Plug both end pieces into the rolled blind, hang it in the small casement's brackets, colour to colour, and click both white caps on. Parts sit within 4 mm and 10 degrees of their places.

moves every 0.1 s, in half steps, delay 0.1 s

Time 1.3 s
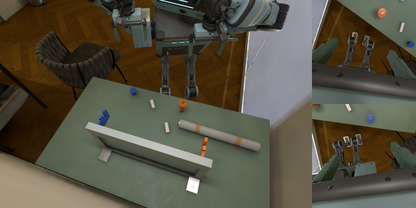C558 R467629417500600500400500497110e417598471 L544634394500600499400500497110e611612416

hold
R500496500 L500494500e498506492
R500482502e504480507 L500482502e492508483
R500466502e507464511 L499466502e490494486
R499454502498500500500e507454511 L499454502498500500500e491472498
R499446502e509450510 L500444502e494454508
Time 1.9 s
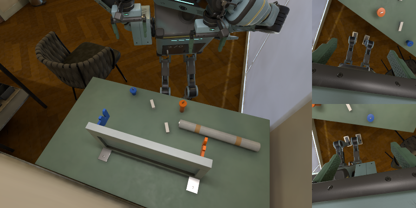C558 R467624417500600499400500496110e418594472 L544628394499600499400499497110e609612414

R500448500e510452508 L500448500e495452512
R502456500e507456504 L500458500e496458509
R500460498e505460503 L500462498e497460507
R500462498e503460503 L500462498e497460507
R500462500e503458503 L500462500e497460507
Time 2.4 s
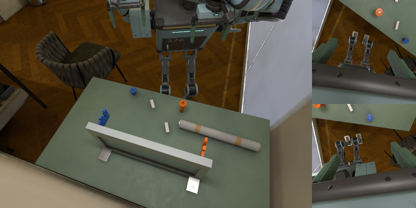C558 R467611417500600499400500496110e420582474 L544616394499600499400499497110e608600416

R500464500e503458503 L500464500e499462504
R500472498e500460502 L501472498502500500500e501466504
R499488496502500500500e500474500 Le502480500
Re500492498
L500502498
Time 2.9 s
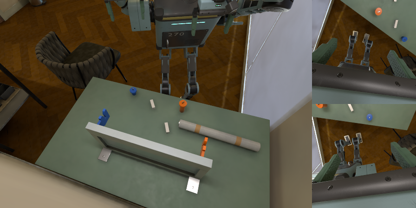C558 R467605417500600500400500496110e421572475 L544609394500600500400500497110e608591417

hold
hold
hold
L500500500 B506504507
B517512522
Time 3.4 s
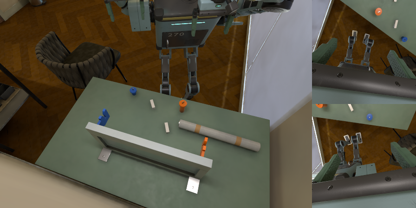C558 R467605417501600500400501496110e421572475 L544609394500600499400500497110e608591417

B529521538
B537526548
B538527550
B533524544
B522516529
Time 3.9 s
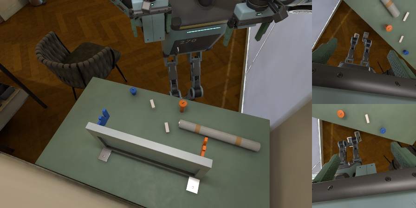C558 R494605390500600500402500481110e437572445 L574610380500600500402500482110e630591414

B508506512
hold
hold
hold
hold
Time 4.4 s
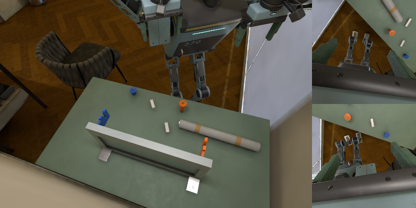C558 R499604387501600500403501478110e444572435 L579609379500600499402500479110e638591414

R505500497
hold
hold
hold
hold
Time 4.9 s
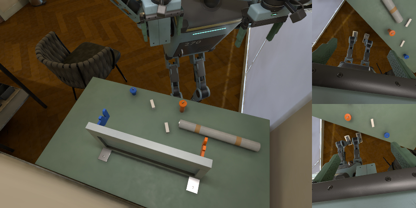C558 R500604387501600500403501478110e444572435 L580609379500600499402500479110e639591414

R506514499500492500460e492510483 L498514492500496500460
R510530498500480500460e484522467 L494532485500490500460e502502500
R517558492500464500460e482526459 L491560469500480500460e503506497
R524582488500448500460 L488582458500472500472e501520485
R530598487500438500460 L484602450500466500500e496538474
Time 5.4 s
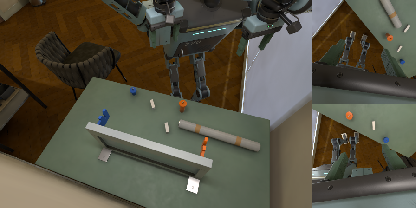C558 R504616385500600499411500454060e441577427 L578621373500600499406500465067e639593412

R532606486502432500462 L483612444500464500500e491546469
R532608486502430500500 L482614443500464500500e486548468
R532608488500430500500 L480612443500462500500e483548471
R534608488500430498500 L481614445500462500500e476554469
R534608488500430498500 L483614444500464500500e473554472
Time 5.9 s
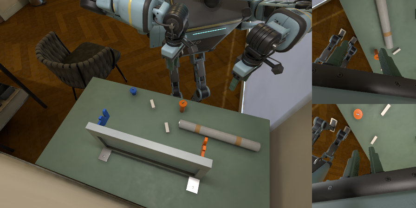C558 R512642382500600500451500413022e441583415 L574648359500600500422500438066e636604405

R532608486500430500500 L482614443498464500500e470566470
R532608486500430500500 L482612443498462500500
R532606486500430500500 L483612444500462500500
R532606488500432498500 L483610444500464500500
R530600489500436498500e532556435 L484602450498468500500
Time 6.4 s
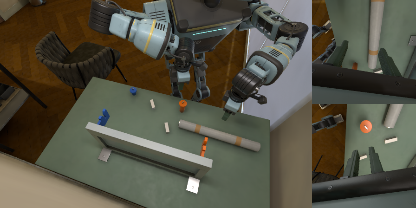C558 R521671378499600500514500401022e449591397 L569679344500600501448501415066e626621397

R526588490500442500500e529562440 L486584458498472500500
R519562491500458500500e517556457 L489556472498480500500
R511536495500476498500e504544474 L494530485498490500500
R506516499500490498500e497524488 L499510494
Re499508496
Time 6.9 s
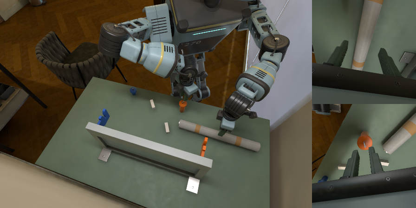C558 R526689375500600500551500414022e455605384 L567695335500600500464500407066e616634395

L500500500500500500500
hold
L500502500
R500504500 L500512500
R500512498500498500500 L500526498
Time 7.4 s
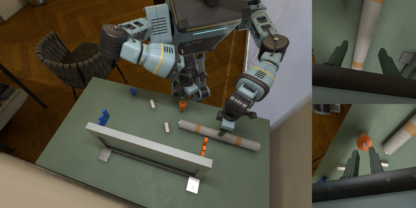C558 R526689375500600500551500414022e455606383 L567696335500600500464500407066e615634395

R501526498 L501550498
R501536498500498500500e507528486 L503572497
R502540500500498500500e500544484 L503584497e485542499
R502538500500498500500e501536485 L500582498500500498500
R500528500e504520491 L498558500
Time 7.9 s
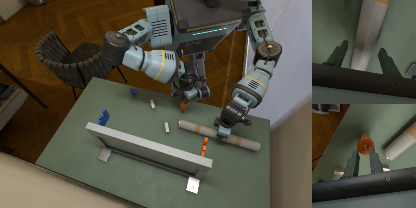C558 R527698375500600500553500415022e456613380 L567715335500600500464500407066e612644395

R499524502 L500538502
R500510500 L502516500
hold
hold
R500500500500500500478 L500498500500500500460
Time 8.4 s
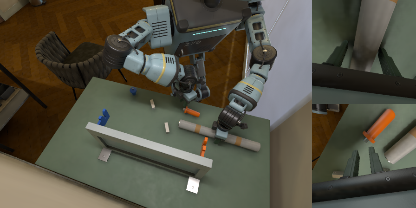C558 R527701375500600500553500415022e457614379 L567720335500600500464500407066e611647395

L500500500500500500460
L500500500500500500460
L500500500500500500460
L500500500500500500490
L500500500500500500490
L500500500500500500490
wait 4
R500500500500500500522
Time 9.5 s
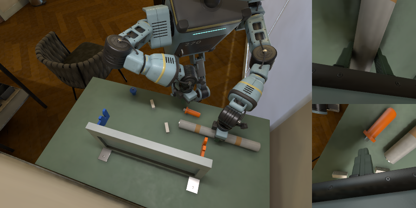C558 R527701375500600500553500415000e457615379 L567720335500600500464500407043e611647395

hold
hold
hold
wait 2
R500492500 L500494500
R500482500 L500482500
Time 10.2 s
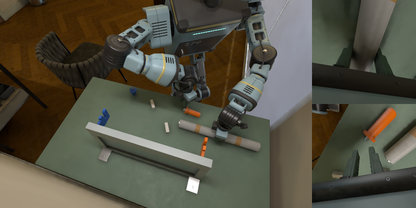C558 R527701375500600500553500415022e457615379 L567720335500600500464500407043e611647395

R502464500 L500466498500498500500
R502446500500504498500 L500452500500496500500
R504452499499512494500 L502454500500494500500
R510476498496524491500 L501468498500488500500
R515508494496540482519e481516505 L500488498500484500500
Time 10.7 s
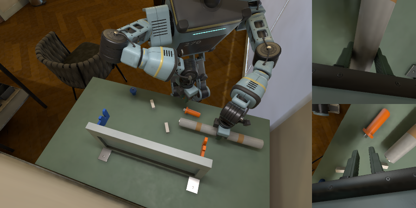C558 R527691375503600499548498412022e454609383 L567710335500600500468500405043e613642395

R517532492496554476500 L500496498500480500500
R519542493497560472500 L500498498500476500500
R521542495499560469500 L500498498500476500500
R521540495502560467500 L500498498500480500500
R517538494504560466500e469554507 L500498500500486500500
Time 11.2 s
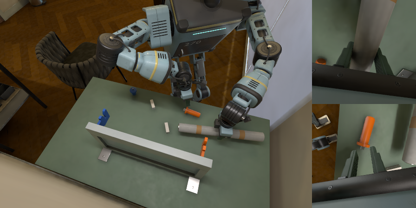C558 R532698373522597491503490401035e449616383 L567709334500600500486500401043e612642395

R513532495507552470500e469552509 L500498500500490500500e500494500
R511522495507538476500e475542508
R509512496505524485500
R504508499503512493500
hold
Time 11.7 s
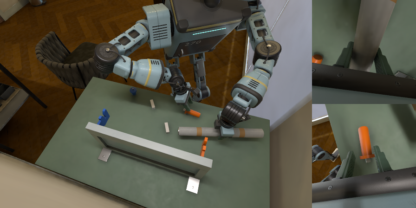C558 R535706371539590483460500408041e443628385 L567709334500600500494500400043e612641395

hold
R502506500500500500500
R505516497
R510530491500502500500
R514540489
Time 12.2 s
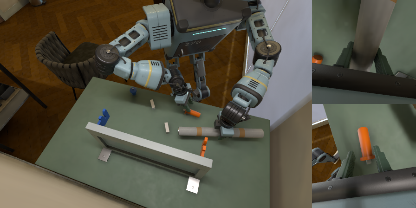C558 R536708371540590482459500409041e443629384 L567709334500600500494500400043e612641395

R518546490
R518544490
R515532492
R507518496
R504508499
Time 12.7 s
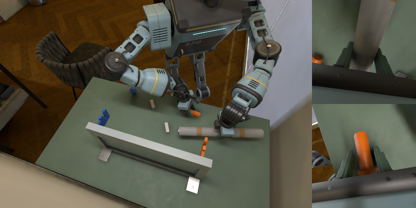C558 R540719368540590482459500409041e450635379 L567709334500600500494500400043e612641395

hold
hold
R500500500500500500460
hold
hold
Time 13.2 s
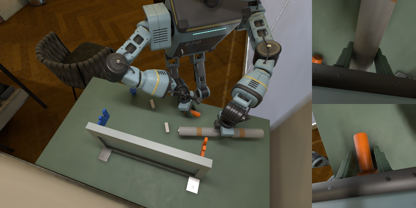C558 R541720368540590482459500409038e451635379 L567709334500600500494500400043e612641395

hold
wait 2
R500488500
R498474499
R497458497496498501500
R497452497492492502500e488472509
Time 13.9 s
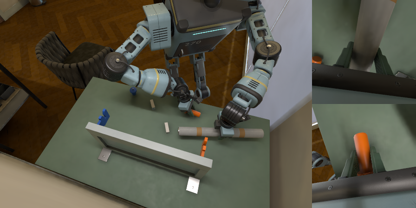C558 R541717367540590482458500409027e450633379 L567709334500600500494500400043e612641395

R494466491481480509500e494476508
R489484486470468513500e500484502
R485496479461456519500e504486499
R482500477457450525500
R480500478453450528500
